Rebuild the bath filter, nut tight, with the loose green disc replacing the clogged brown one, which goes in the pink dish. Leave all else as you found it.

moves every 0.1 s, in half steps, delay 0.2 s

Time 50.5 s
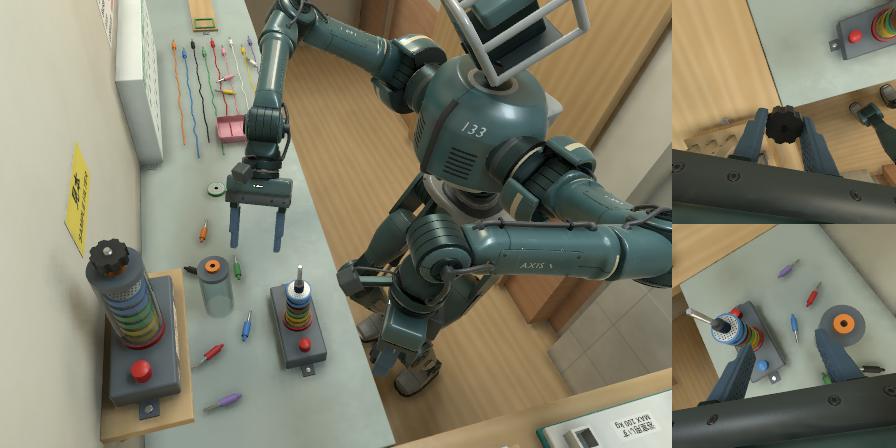C547 R481669383498579439400499503066e488611491 L530654326486598486528517594035e613606344

R568522465500466500500
R555542457500476498500e503532450
R539554451500486498500e508532445
R524552457500494500500
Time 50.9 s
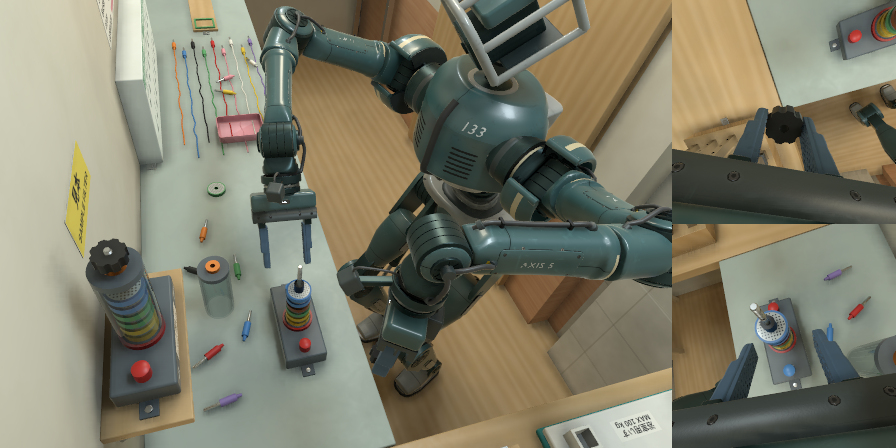C547 R496672376513579441403499477061e487617485 L530654326486598486528517594035e613606344

R512540471
R502520486
hold
hold
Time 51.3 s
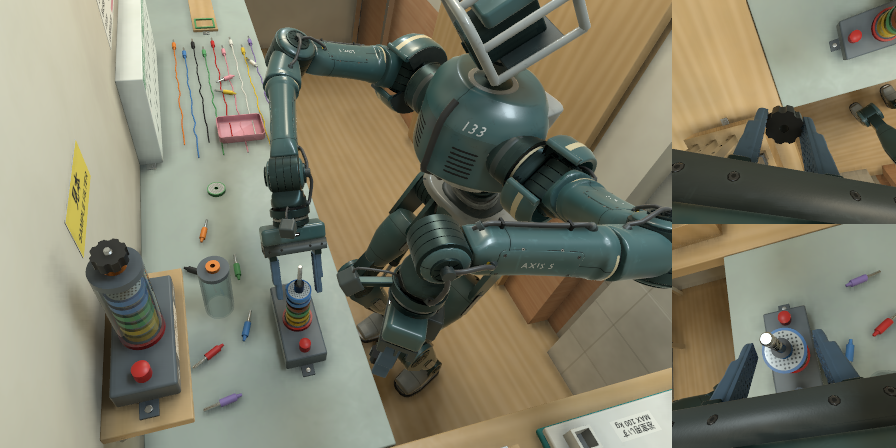C547 R501682368516580442404500473061e489623475 L530654326486598486528517594035e613606343

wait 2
R500506500500500500490
R502512500
R502510498
hold
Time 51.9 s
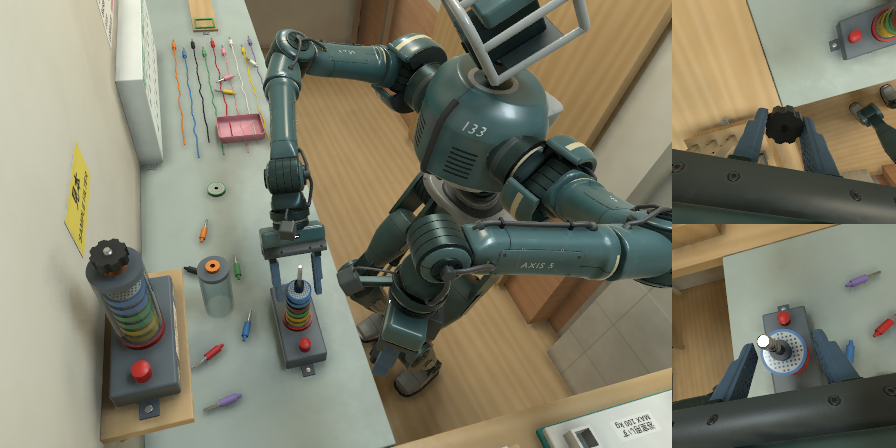C547 R501682368516579441404499473058e489624475 L530654326486598486528517594035e613606343

R500500500
R500500500500500500460
R500500500500500500460
R500500500500500500490
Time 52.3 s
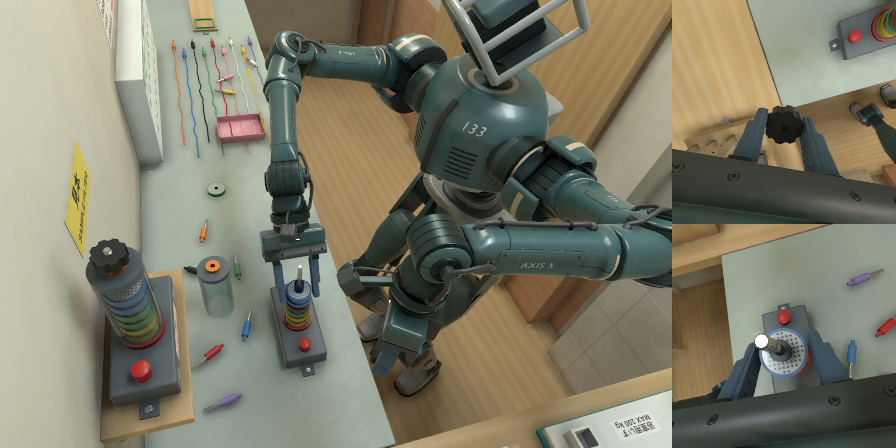C547 R501684368516579441404500473051e489624474 L530654326486598486528517594035e613606343

R500500500500500500490
R500500500500500500490
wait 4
R500484500
R500466500
R500454500
